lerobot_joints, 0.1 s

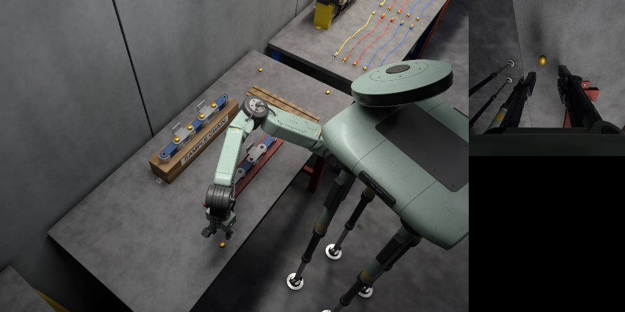R joints -38 112 -87 94 -68 92 26, 248 515 76, 1 -1 -100, 95 30 0, 40. Torso joints 598. Base. Camera -203 782 1259, 47 -33 -81, -58 -82 0
{"j1.pos": -37.9, "j2.pos": 111.6, "j3.pos": -86.9, "j4.pos": 94.2, "j5.pos": -68.0, "j6.pos": 92.2, "j7.pos": 25.6, "grip.pos": 34, "t1.pos": 597.7, "forward.pos": 0.0, "left.pos": 0.0, "turn_left.pos": 0.0}

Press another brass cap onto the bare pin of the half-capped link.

{"j1.pos": -40.6, "j2.pos": 110.2, "j3.pos": -88.8, "j4.pos": 93.1, "j5.pos": -69.8, "j6.pos": 90.3, "j7.pos": 26.6, "grip.pos": 34, "t1.pos": 597.8, "forward.pos": 0.0, "left.pos": 0.1, "turn_left.pos": 0.0}
